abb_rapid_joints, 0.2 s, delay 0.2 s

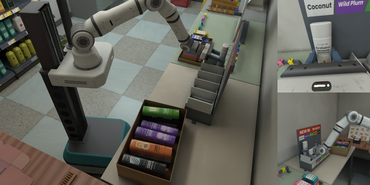R joints -20 62 86 48 -57 -24, 832 134 198, 93 -32 -17, -33 -95 1, 48. Torso joints 608. Base. Camera 456 -936 937, -8 70 -71, 99 11 -1
MoveAbsJ [-20.1,62.4,85.6,48.2,-56.7,-24.2], vmax, fine, tool0;
g_MoveTo 48.4;
Set_torso [608.3];
Set_base [0.0,0.0,0.0];

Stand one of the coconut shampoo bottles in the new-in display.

MoveAbsJ [-19.9,63.6,84.7,47.9,-56.8,-23.9], vmax, fine, tool0;
g_MoveTo 60.4;
Set_base [0.2,0.0,0.0];
